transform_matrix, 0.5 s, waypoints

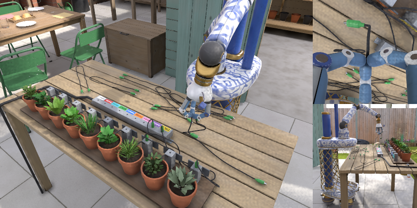R 535 155 197, 8 -13 -99, 4 -99 13, 3, tips 0 -7 135, 11 6 131, -7 5 135. Base. Camera 1145 458 736, -64 -49 -58, -60 80 -1
matrix: 0.996 0.041 0.080 0.535 0.051 -0.991 -0.126 0.155 0.074 0.130 -0.989 0.197; gripper: 0.003; thumb: 0.000 -0.007 0.135; index: 0.011 0.006 0.131; middle: -0.007 0.005 0.135
base: 0.000 0.000 0.000

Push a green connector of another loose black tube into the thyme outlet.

matrix: 0.776 0.628 0.053 0.495 0.630 -0.771 -0.089 0.175 -0.015 0.103 -0.995 0.177; gripper: 0.000; thumb: 0.000 0.001 0.129; index: 0.007 0.004 0.129; middle: 0.004 -0.003 0.127
